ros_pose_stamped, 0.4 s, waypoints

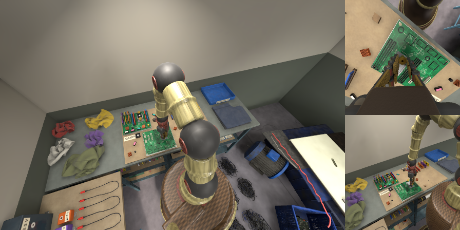R 455 -104 85, 0 0 -100, -29 96 0, 22. Base. Camera 36 145 1044, 46 -37 -81, -63 -78 0
pose: {position: {x: 0.4551, y: -0.1044, z: 0.0851}, orientation: {x: 0.148, y: -0.989, z: -0.001, w: 0.000}}
gripper: {position: 0.0224}
base: {forward: 0.0000, left: 0.0000, turn_left: 0.000}

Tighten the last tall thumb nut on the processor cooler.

pose: {position: {x: 0.4529, y: -0.1049, z: 0.0858}, orientation: {x: 0.140, y: -0.990, z: 0.000, w: 0.001}}
gripper: {position: 0.0326}
base: {forward: -0.0001, left: 0.0000, turn_left: 0.000}
